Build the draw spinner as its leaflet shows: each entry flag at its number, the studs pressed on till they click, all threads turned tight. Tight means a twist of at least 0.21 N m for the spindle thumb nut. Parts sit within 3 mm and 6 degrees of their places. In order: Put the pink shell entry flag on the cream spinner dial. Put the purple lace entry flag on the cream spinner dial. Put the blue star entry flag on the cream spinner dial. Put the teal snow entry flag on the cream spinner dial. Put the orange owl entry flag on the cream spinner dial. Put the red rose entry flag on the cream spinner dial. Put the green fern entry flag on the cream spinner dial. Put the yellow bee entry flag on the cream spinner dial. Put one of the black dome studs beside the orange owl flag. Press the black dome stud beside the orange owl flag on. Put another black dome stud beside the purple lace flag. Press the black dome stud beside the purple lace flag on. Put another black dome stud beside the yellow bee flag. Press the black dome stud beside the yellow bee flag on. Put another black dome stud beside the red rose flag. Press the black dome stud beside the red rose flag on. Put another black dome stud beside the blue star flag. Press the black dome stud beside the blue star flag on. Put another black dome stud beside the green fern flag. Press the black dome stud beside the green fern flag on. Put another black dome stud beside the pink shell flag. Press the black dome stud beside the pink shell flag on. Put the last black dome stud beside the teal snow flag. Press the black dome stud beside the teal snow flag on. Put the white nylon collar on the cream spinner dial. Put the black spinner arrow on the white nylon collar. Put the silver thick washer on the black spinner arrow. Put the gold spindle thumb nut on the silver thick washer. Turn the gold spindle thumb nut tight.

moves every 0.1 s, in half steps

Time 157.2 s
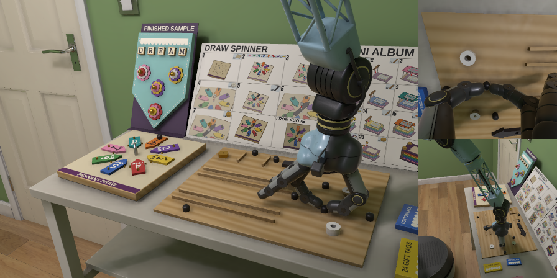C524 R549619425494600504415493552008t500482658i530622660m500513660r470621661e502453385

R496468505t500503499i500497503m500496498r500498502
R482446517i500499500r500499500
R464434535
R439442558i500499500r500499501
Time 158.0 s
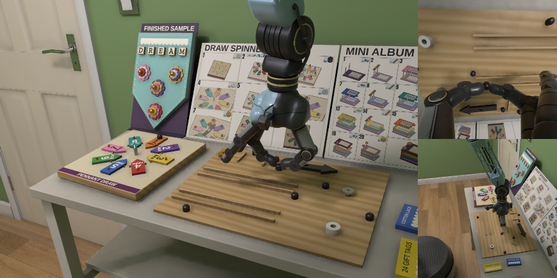C524 R526604447494600504415493552008t500482658i530611667m500513660r470612667e493433402

R405500591
R405500591r500503498
R405500591
R405500591
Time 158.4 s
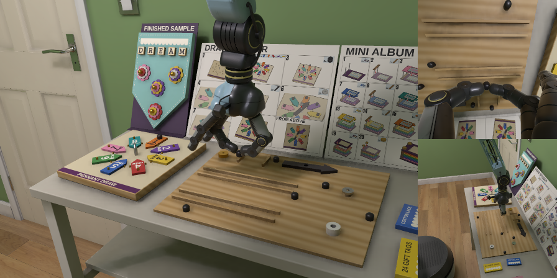C524 R506604466494600503415493552008t500482658i530611667m500513660r470612668e481431419

R405498591e435494578
R405498591e431498579
R404500591
R405502591
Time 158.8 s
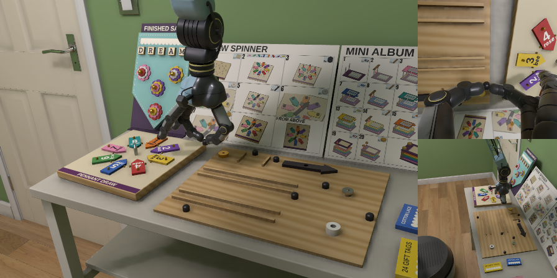C524 R485604486494600503415493552008t500482658i530611667m500513660r470615665e467431436

R408506590
R417514581
R431524564
R456528540
